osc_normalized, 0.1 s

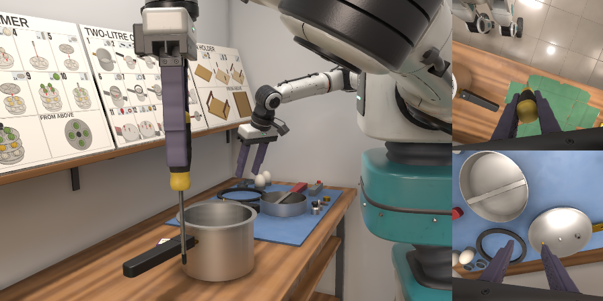R 457 -425 136, 31 -25 -92, 63 78 0, 55. L 382 330 328, 0 0 -100, -26 97 0, 29. Base. Camera 194 789 412, 26 -95 -16, -97 -26 -3

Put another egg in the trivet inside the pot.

[-0.004, -0.170, -0.023, 0.009, 0.014, 0.061, 0.14, 0.000, 0.000, 0.000, 0.000, 0.000, 0.000, 1.00, 0.000, 0.000, 0.000]
